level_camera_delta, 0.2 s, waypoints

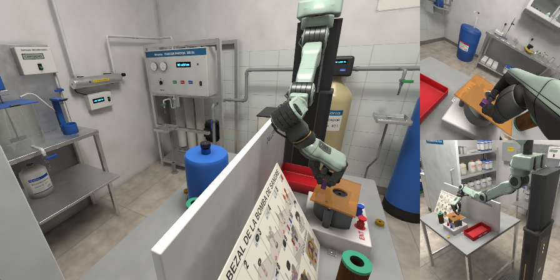R 354 400 567, 11 98 14, 85 -2 -52, 0, tips 22 44 148, 22 69 150, 8 54 76, -14 52 67. Base. Camera 576, -2 38 92, 100 5 0

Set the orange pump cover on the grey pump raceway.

R500500499499494499500t505537482i508461478m500500500r500500500
